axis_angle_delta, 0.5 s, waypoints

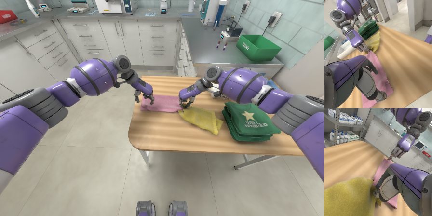R 548 -127 835, 0 0 -100, -1 100 0, 0, tips 15 37 123, 16 55 124, 7 45 63, -10 43 56. L 557 95 863, 0 12 -99, 6 99 12, 38, tips 15 -11 124, 15 -84 125, 6 -43 75, -10 -40 66. Base. Head 0 52. Camera 160 1 1309, 62 0 -78, 0 -100 0

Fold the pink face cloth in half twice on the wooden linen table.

right position: 0.0 -0.1 -0.1; thumb: 0.1 0.9 -0.3; index: 0.2 -0.8 -0.3; middle: 0.0 -0.1 0.1; ring: 0.0 0.0 0.0
left position: 3.2 -7.7 1.1; rotation: -0.99 0.07 -0.08 6.3; gripper: 4.4; thumb: 0.0 0.4 0.0; index: 0.0 -0.2 0.0; middle: 0.0 0.0 0.0; ring: 0.0 -0.1 0.0
base: 0.0 0.0 0.0
